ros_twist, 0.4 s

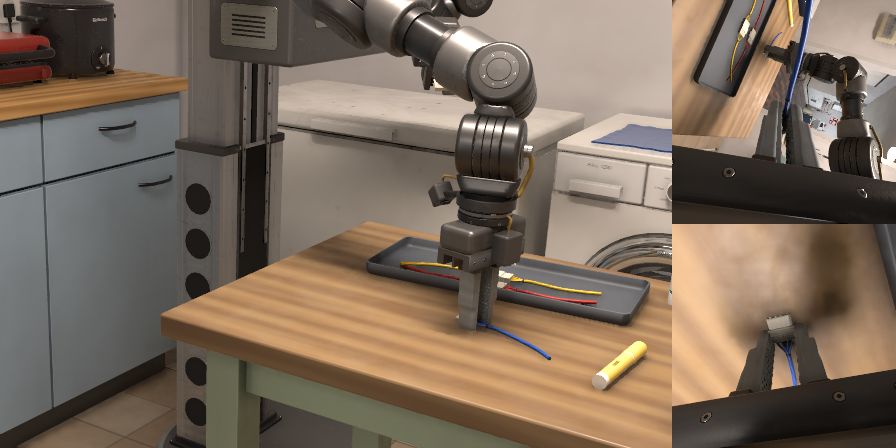R 626 -513 12, 0 0 -100, 24 97 0, 21. L 410 -154 233, 53 -76 -38, 22 -31 93, 6. Camera 1032 -1566 442, -48 83 -28, 86 51 4

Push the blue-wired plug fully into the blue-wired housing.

right_twist: {linear: {x: 0.001, y: -0.001, z: 0.022}, angular: {x: 0.00, y: 0.00, z: 0.00}}
right_gripper: {position: 0.000}
left_twist: {linear: {x: 0.000, y: 0.000, z: 0.000}, angular: {x: 0.00, y: 0.00, z: 0.00}}
left_gripper: {position: 0.000}
